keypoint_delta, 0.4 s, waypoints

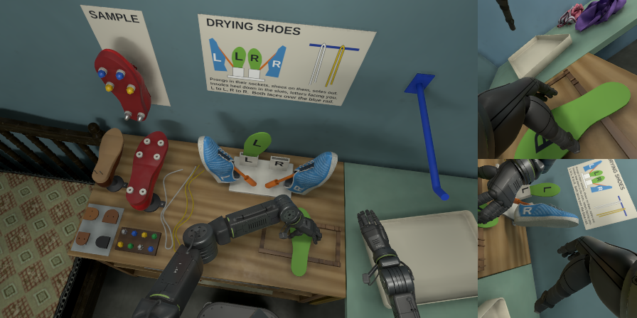R 427 992 273, 32 76 56, -49 -37 79, 81, tips 13 -11 103, 18 88 105, 4 90 105, -11 90 102, -24 88 86. L 243 1136 271, -3 98 -19, -99 0 17, 81, tips 13 10 103, 17 -87 105, 4 -90 105, -10 -90 102, -23 -88 85. Base. Camera 1953, 0 88 47, 100 -1 0

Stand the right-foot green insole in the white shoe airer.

Rt500500500i500501500m500500500r500500500l500500500 L502538500501500500501499499t500500500i500498499m500501501r500500500l500500501 B500500500
